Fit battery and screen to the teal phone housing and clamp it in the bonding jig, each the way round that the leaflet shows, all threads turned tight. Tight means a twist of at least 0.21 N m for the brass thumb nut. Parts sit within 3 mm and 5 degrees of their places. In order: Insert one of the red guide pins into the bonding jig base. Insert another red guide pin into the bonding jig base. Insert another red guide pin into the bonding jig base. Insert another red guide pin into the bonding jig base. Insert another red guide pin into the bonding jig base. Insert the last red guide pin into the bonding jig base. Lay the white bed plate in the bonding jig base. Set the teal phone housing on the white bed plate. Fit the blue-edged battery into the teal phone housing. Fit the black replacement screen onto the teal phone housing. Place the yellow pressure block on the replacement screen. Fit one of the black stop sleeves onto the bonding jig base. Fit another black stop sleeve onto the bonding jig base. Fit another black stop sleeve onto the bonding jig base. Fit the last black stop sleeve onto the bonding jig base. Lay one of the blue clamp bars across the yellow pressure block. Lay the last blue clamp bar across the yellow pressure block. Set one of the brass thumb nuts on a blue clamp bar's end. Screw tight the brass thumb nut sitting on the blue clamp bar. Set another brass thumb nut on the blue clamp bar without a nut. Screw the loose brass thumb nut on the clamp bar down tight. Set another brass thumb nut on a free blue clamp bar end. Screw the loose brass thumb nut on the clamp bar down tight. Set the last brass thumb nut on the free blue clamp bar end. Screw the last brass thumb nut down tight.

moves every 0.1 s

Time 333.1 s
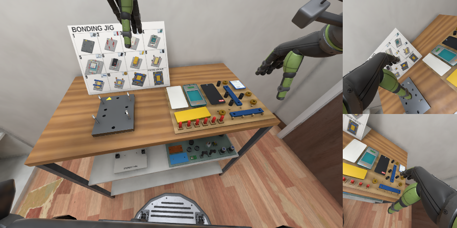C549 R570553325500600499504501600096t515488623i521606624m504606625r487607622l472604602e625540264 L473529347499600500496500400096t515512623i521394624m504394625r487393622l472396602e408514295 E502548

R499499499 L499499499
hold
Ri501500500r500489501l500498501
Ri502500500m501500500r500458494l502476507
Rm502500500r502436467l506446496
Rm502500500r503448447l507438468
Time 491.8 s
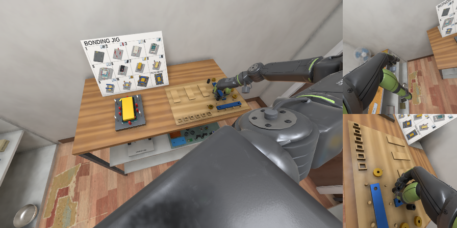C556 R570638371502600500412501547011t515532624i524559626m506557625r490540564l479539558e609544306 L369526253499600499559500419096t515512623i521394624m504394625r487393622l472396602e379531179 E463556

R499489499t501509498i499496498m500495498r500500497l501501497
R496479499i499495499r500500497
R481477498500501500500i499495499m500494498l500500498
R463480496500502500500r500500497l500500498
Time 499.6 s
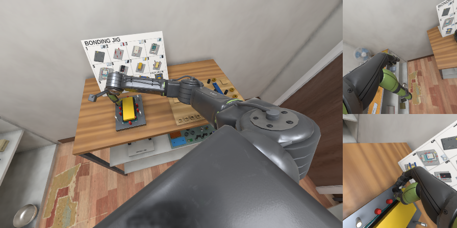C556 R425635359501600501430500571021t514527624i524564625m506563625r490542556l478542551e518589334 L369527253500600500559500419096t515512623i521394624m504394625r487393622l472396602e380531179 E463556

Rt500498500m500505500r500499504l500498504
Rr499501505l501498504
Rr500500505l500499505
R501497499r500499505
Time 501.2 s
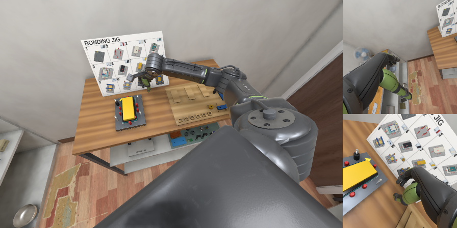C557 R466623374501600501441500581028t515525624i523568625m506568625r490540566l478539559e558582339 L369526253500600500559500419096t515512623i521394624m504394625r487393622l472396602e379531179 E463556

R553502518499505500500
R553501518500505500500
R553501518500505500500e537482490
R552501518500506500500e535480489
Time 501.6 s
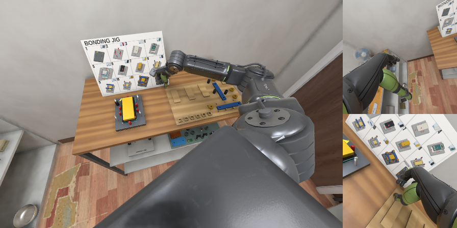C557 R492624383501600500448500585028t515525624i523568625m506568625r490540566l478539559e576576334 L369526253500600500559500419096t515512623i521394624m504394625r487393622l472396602e379531179 E463556

R552501518500506500500
R552501518500505500500
R553501518500505500500
R553501518500506500500
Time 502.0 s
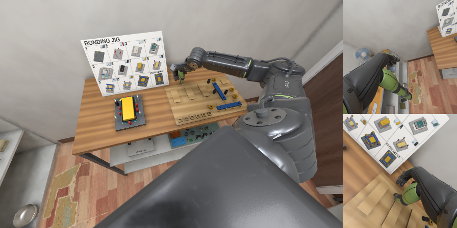C557 R512625390501600500454500589028t515525624i523568625m506568625r490540566l478539559e589567328 L369526253499600499559500419096t515512623i521394624m504394625r487393622l472396602e379531179 E463556

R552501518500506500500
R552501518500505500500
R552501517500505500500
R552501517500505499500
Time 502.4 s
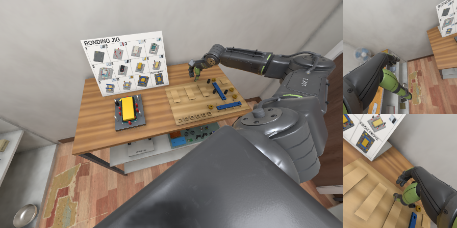C557 R537625399501600500462500593028t515525624i523568625m506568625r490540566l478539559e597559323 L369526253499600499559500419096t515512623i521394624m504394625r487393622l472396602e379531179 E463556

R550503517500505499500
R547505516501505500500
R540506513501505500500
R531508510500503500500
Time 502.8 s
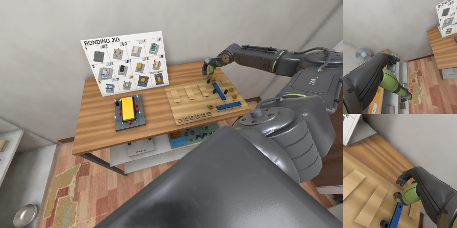C557 R555627405501600501469500595028t515525624i523568625m506568625r490540566l478539559e600555320 L369526253499600499559500419096t515512623i521394624m504394625r487393622l472396602e379531179 E463556

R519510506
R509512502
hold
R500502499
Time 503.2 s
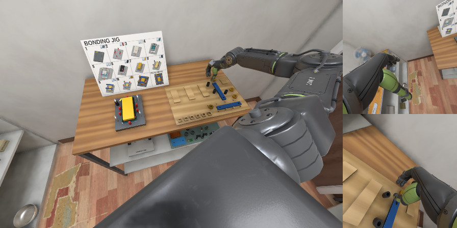C557 R563632407501600500470500595028t515525624i523568625m506568625r490540566l478539559e599557321 L369526253499600499559500419096t515512623i521394624m504394625r487393622l472396602e379531179 E463556

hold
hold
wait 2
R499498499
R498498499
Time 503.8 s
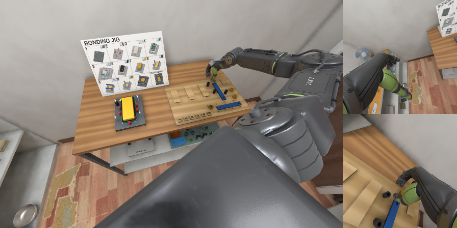C557 R562632407502600500470500595028t515525624i523568625m506568625r490540566l478539559e599557321 L369526253499600499559500419096t515512623i521394624m504394625r487393622l472396602e379531179 E463556

hold
hold
hold
R499495493500502500500
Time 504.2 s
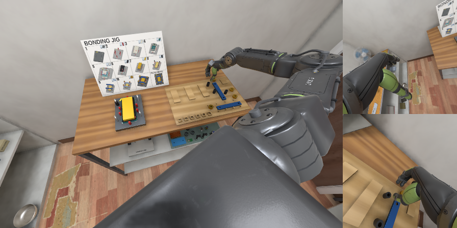C557 R562632407501600500470500596028t515525624i523568625m506568625r490540566l478539559e599557321 L369526253499600499559500419096t515512623i521394624m504394625r487393622l472396602e379531179 E463556

R497491488500505500500
R497492488500510500500
R498495490500514500500
R498497491500515500500
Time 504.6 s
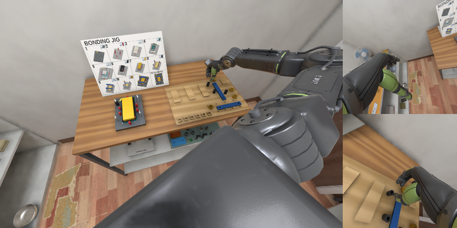C556 R561630403501600500483500599028t515525624i523568625m506568625r490540566l478539559e601553319 L369526253499600499559500419096t515512623i521394624m504394625r487393622l472396602e379531179 E463556

R498498491500514500500
R498503492500508500500
R498508494
R499506496
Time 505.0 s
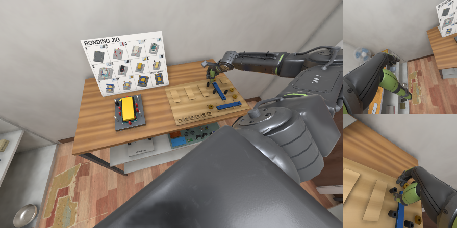C556 R560631400501600500496500600028t515525624i523568625m506568625r490540566l478539559e601553319 L369526253499600499559500419096t515512623i521394624m504394625r487393622l472396602e379531179 E463556

R500501498500500500500
hold
R500499499
R500500500
R500505500
